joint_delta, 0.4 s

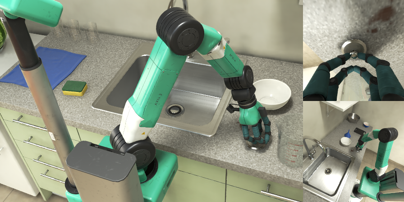R joints 42 23 125 -44 28 9, 323 -345 944, -8 -37 -93, 98 -22 0, 15, tips 18 -14 146, 18 17 146, -18 5 146, -18 -5 146. Torso joints 779. Camera -567 -456 1917, 65 38 -66, 41 -90 -11

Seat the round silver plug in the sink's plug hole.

R500478489540525454485t500511496i500484494m500485493r500515493
